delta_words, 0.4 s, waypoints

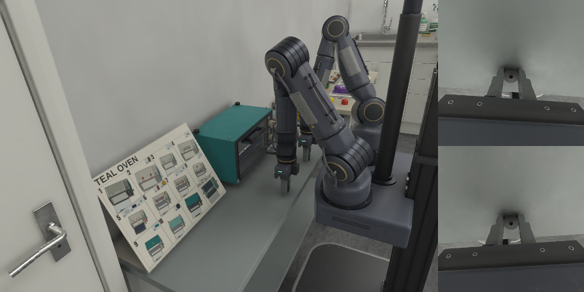R 328 682 1179, 0 100 0, 52 0 85, 24. L 194 681 956, 0 100 0, 52 0 85, 24. Base. Camera 667, -4 45 89, 100 9 0

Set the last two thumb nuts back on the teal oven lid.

R up 3 close 24 L up 3 close 24 B500500500
